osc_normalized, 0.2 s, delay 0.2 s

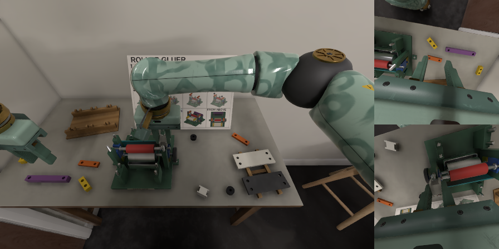R 446 72 151, 1 0 -100, 0 100 0, 21. L 358 361 192, 0 0 -100, 7 100 0, 38. Base. Head 0 49. Camera 167 0 536, 66 0 -75, 0 -100 0

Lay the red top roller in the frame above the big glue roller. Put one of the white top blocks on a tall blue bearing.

[0.002, -0.005, -0.030, 0.000, 0.000, 0.000, 1.00, 0.000, 0.000, 0.000, 0.000, 0.000, 0.000, 0.31, 0.000, 0.000, 0.000, 0.000, 0.000]
